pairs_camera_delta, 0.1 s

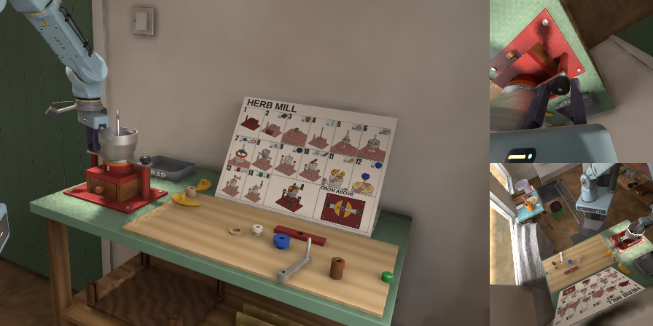R -422 -57 1088, -7 95 30, -69 -26 67, 33. Base. Camera 429, 7 -95 -30

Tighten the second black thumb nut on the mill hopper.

position x=-4 y=+2 z=-6 rotation rx=+2.0 ry=-27.1 rz=-8.6 | base forward=+0 left=+0 turn_left=+0.0
